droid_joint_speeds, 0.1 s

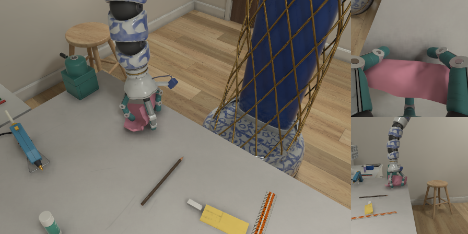R joints 37 28 -30 -13 2 -11 16, 699 -87 19, -2 13 -99, 100 6 -1, 77, tips 0 -49 147, 38 22 147, -39 23 145. Torso joints 733. Camera 1129 370 618, -56 -46 -69, -64 77 1

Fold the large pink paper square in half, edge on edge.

[0.07, -0.02, 0.00, 0.02, -0.01, -0.01, -0.13, 0.49, 0.000, 0.035, 0.000, 0.000, 0.000, 0.000, 0.000, 0.000, 0.000, 0.000]
